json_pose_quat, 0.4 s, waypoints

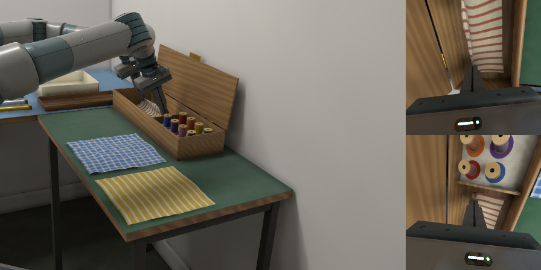R 750 144 816, 38 -1 -93, -93 1 -38, 2. L 752 336 816, 37 -1 -93, -93 1 -37, 2. Base. Camera -29 -1290 1382, 52 77 -37, 84 -53 8
{"right": {"position": [0.750, 0.144, 0.816], "rotation": [0.133, -0.691, 0.697, -0.138], "gripper": 0.002}, "left": {"position": [0.752, 0.336, 0.816], "rotation": [0.132, -0.691, 0.697, -0.136], "gripper": 0.002}, "base": [0.000, 0.000, 0.000]}

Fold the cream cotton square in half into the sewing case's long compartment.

{"right": {"position": [0.763, 0.143, 0.803], "rotation": [0.134, -0.690, 0.698, -0.138], "gripper": 0.003}, "left": {"position": [0.765, 0.336, 0.804], "rotation": [0.133, -0.691, 0.697, -0.137], "gripper": 0.003}}
